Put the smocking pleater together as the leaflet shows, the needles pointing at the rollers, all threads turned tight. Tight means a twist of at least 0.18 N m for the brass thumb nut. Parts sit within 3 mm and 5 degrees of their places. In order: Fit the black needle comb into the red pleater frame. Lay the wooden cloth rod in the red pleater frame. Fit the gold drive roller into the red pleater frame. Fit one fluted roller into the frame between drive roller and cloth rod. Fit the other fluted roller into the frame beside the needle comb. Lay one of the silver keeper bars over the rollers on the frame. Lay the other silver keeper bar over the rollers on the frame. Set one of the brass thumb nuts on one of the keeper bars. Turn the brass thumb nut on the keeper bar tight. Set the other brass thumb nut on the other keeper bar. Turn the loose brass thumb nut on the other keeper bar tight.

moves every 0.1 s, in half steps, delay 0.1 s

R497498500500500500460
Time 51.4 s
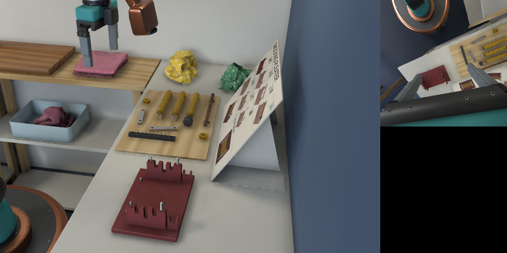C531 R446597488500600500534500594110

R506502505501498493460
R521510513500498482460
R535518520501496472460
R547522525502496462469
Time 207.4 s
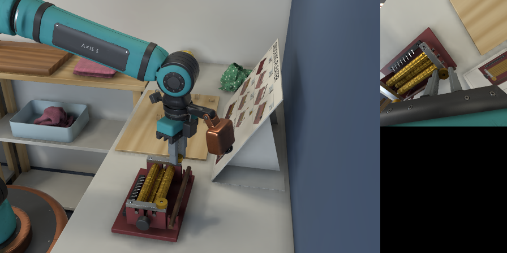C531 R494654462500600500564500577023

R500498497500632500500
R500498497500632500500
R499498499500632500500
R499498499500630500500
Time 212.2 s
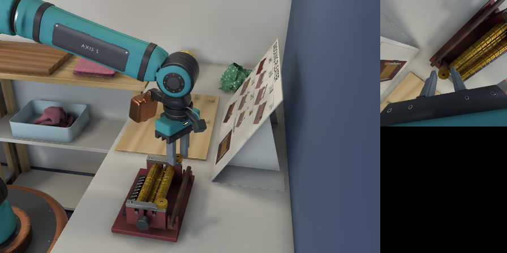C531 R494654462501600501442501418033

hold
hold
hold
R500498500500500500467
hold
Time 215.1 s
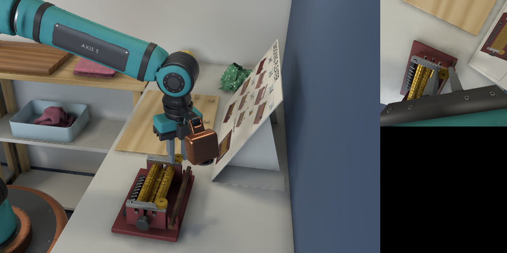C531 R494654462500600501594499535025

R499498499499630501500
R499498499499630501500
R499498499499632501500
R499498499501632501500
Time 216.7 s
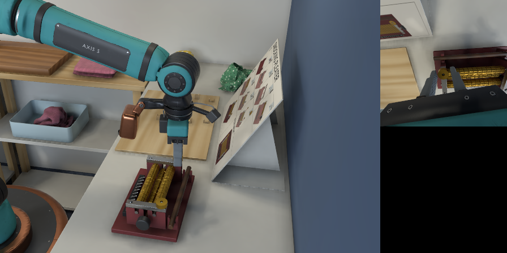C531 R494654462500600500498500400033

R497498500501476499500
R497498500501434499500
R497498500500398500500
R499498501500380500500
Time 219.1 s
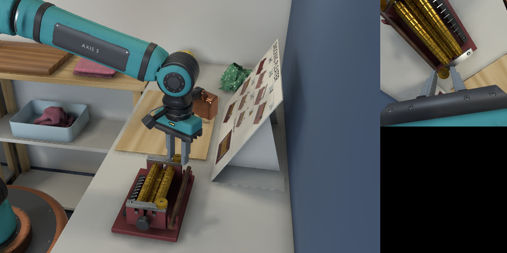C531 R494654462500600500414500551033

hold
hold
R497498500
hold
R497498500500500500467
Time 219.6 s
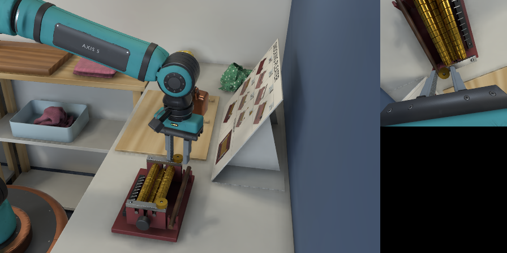C531 R494654462500600500407500537033

hold
hold
hold
R499498499500524500500
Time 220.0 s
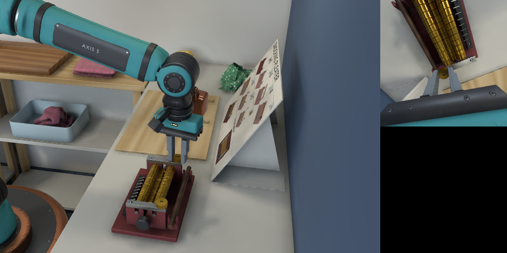C531 R494654462500600500407500537023

R499498499500570500500
R499498499500608500500
R500498500500626500500
R500498500500630500500
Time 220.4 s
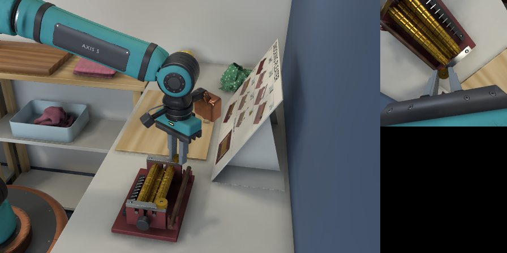C531 R494654462500600500432500574023

R500498500500632500500
R500498500500632500500
R499498499500632500500
R499498499500632500500
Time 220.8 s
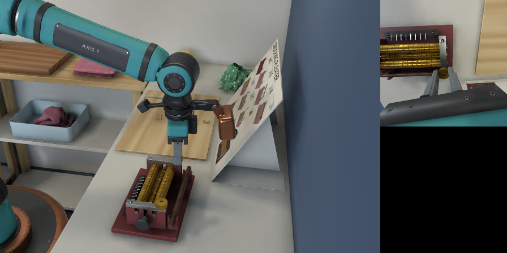C531 R494654462500600500509500600023

R499498499500632500500
R499498499500630500500
R499498499500630500500
R499498499500630500500
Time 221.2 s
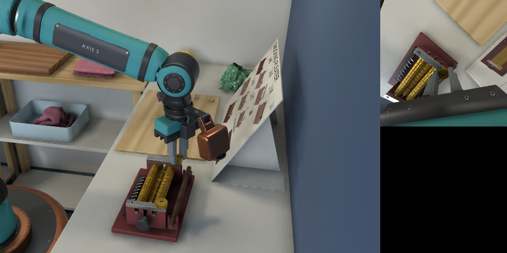C531 R494654462500600501580500561023

R499498499500632500500
R499498499500632500500
R499498499500632500500
R499498499500624500500
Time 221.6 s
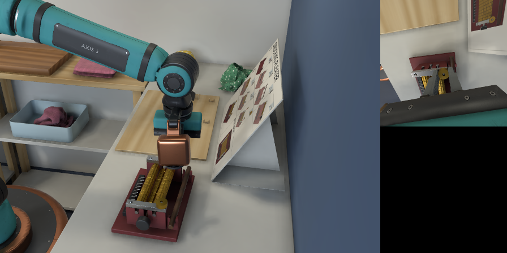C531 R494654462500600500598500482023

R499498499500612500500
R499498499500592500500
R499498499500572500500
R499498499500548500500
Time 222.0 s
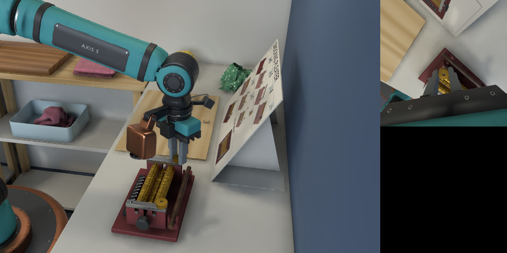C531 R494654462501600500566500425023

R499498499501526501500
hold
R499498499500504500500
hold
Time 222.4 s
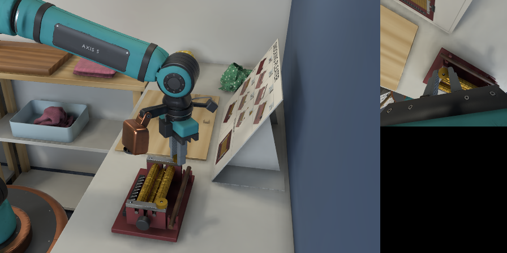C531 R494654462500600500554500416023

hold
R499498499500502500513
hold
hold
hold
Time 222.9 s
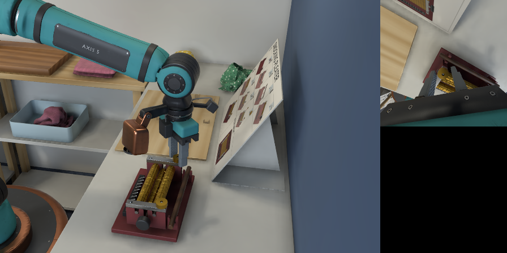C531 R494654462500600500553500415036

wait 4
R499498501
hold
hold
hold
R497470500
R494440500500500497524
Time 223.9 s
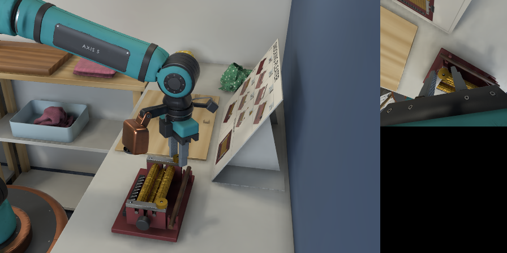C531 R494654462500600500553500415036

R482412503498500490500
R468406506496500480500
R451412510494500471500
R441424512493500462500
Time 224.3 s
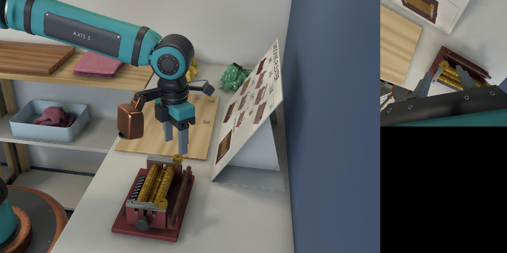C531 R492642462505600499553497415060

R437434511492500461500
R438438510492500461500
R444444509494500465500
R452452509495500469500
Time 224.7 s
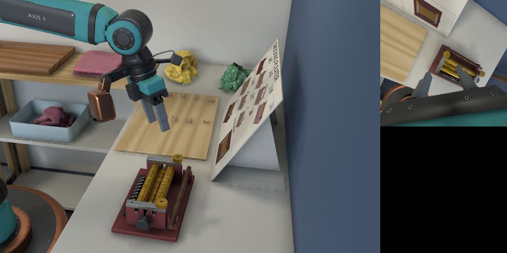C531 R481629464528596494550480416060

R462462507496500478500
R472472505496500483500
R483482504498500490500
R490490502
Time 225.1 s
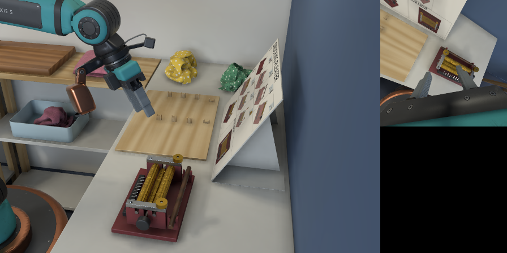C531 R474622466543590492546470417060

hold
hold
hold
hold
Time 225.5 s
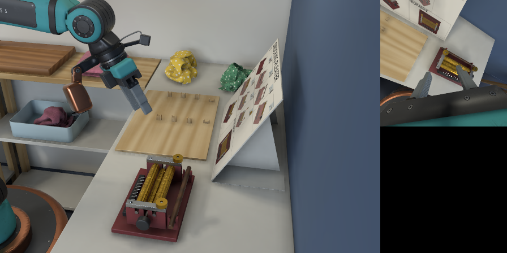C531 R473621466545589491546469417060

hold
hold
hold
hold
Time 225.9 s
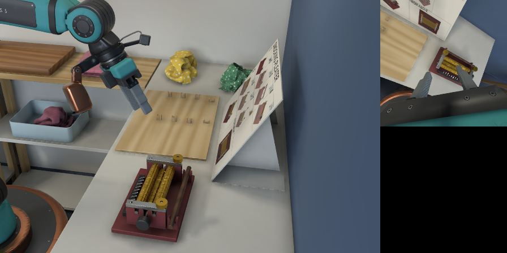C531 R473621466545589491546469417060

hold
hold
hold
hold
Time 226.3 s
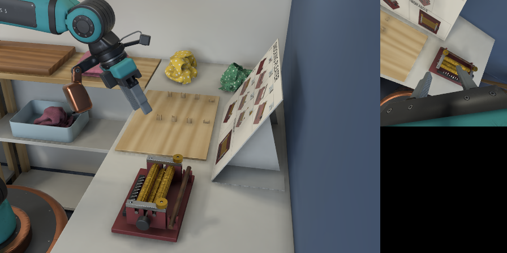C531 R473621466545589491546469417060

done
